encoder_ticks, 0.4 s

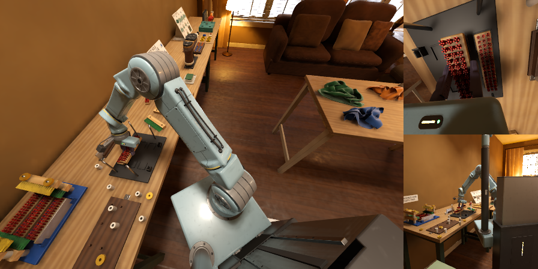R joints -17 42 22 99 -7 54 57, 462 327 885, -25 23 -94, 67 75 0, 33. Torso joints 488. Camera 4 150 1466, 52 -28 -81, -47 -88 0
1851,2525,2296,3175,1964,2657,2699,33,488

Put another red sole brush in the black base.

1846,2529,2296,3191,1965,2641,2682,24,488
